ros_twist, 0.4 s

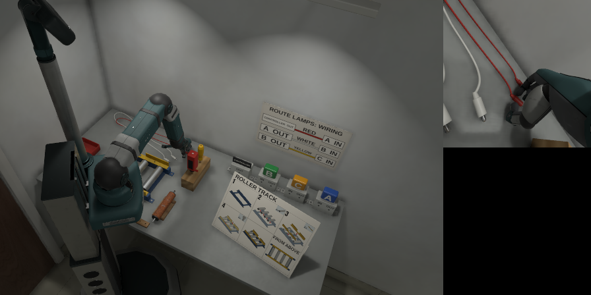R 414 459 4, 9 -6 -99, 50 87 -1, 10, tips 17 29 106, 17 65 108, 6 43 74. Base. Camera 169 -814 1473, 22 64 -73, 96 -26 7

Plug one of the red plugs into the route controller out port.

twist: {linear: {x: -0.005, y: -0.008, z: -0.020}, angular: {x: 0.00, y: 0.00, z: 0.00}}
gripper: {position: 0.010}
thumb: {thumb_x: 0.000, thumb_y: 0.000, thumb_z: 0.000}
index: {index_x: 0.000, index_y: 0.000, index_z: 0.000}
middle: {middle_x: 0.000, middle_y: 0.000, middle_z: 0.000}
cmd_vel: {linear: {x: 0.000, y: 0.000}, angular: {z: 0.000}}
